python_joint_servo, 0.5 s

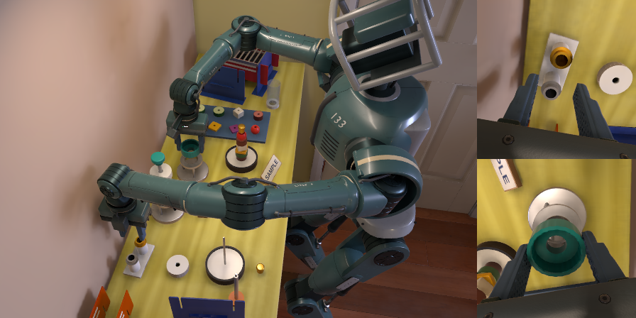R joints 95 25 -96 87 -85 86 -21, 500 -86 115, 0 1 -100, 99 -13 0, 57. L joints 104 19 -124 50 -60 77 -78, 619 215 116, 0 0 -100, -98 19 0, 40. Torso joints 402. Base. Camera 343 827 1075, 1 -67 -74, -100 -1 0
right.servo_j([1.656, 0.434, -1.671, 1.512, -1.485, 1.505, -0.370])
right.gripper.move(0.057)
left.servo_j([1.822, 0.337, -2.171, 0.876, -1.051, 1.350, -1.355])
left.gripper.move(0.040)
torso.move(0.402)
base.move(0.000, 0.000, 0.000)

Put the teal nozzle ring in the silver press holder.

right.servo_j([1.613, 0.429, -1.692, 1.500, -1.521, 1.464, -0.375])
right.gripper.move(0.052)
left.servo_j([1.779, 0.331, -2.176, 0.925, -1.075, 1.283, -1.302])
